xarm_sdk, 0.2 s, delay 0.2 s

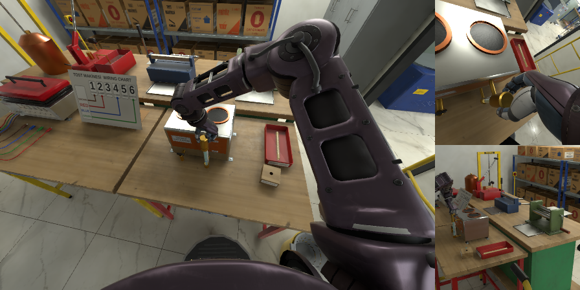R 481 43 228, -12 27 -96, 39 -87 -29, 29, tips 12 19 104, 20 61 105, 5 61 105, -9 36 47, -18 35 43. Base. Camera 126 -2 650, 61 -1 -79, -2 -100 0
arm.set_servo_cartesian([481.4, 43.3, 228.3, -162.9, -0.2, 23.7])
arm.set_gripper_position(308)
arm.move_thumb(12.0, 19.1, 104.4)
arm.move_index(20.4, 61.1, 105.4)
arm.move_middle(5.3, 60.8, 105.0)
arm.move_ring(-8.6, 35.9, 47.2)
arm.move_little(-18.2, 34.6, 43.1)
base.move(0.0, 0.0, 0.0)

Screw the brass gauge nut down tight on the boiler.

arm.set_servo_cartesian([482.4, 43.6, 228.7, -162.5, 0.2, 62.8])
arm.set_gripper_position(412)
arm.move_thumb(12.9, 13.9, 104.4)
arm.move_index(19.3, 65.5, 105.4)
arm.move_middle(5.4, 65.3, 105.0)
arm.move_ring(-8.6, 34.9, 47.8)
arm.move_little(-17.9, 34.7, 43.2)
base.move(0.1, 0.0, 0.0)
